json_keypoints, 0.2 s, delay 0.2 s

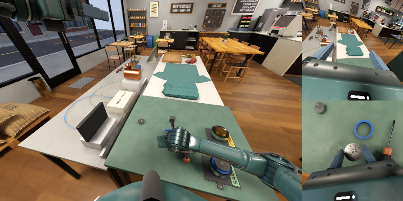R 415 -74 65, 48 11 -87, 20 -98 -1, 54. L 491 176 575, 87 -47 -17, -47 -88 1, 110. Base. Camera 115 0 570, 79 0 -62, 0 -100 0
{"right": {"points": [358.3, -86.8, 169.6, 407.9, -37.6, 65.3, 422.7, -110.3, 64.4]}, "left": {"points": [386.4, 232.0, 595.0, 459.8, 118.7, 575.3, 521.3, 233.2, 574.6]}, "base": [0.0, 0.0, 0.000]}

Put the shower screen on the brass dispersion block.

{"right": {"points": [376.5, -173.7, 189.4, 433.2, -138.0, 84.7, 436.4, -202.3, 84.3]}, "left": {"points": [386.3, 231.9, 595.0, 459.8, 118.6, 575.3, 521.3, 233.2, 574.6]}, "base": [-0.2, 0.3, 0.000]}
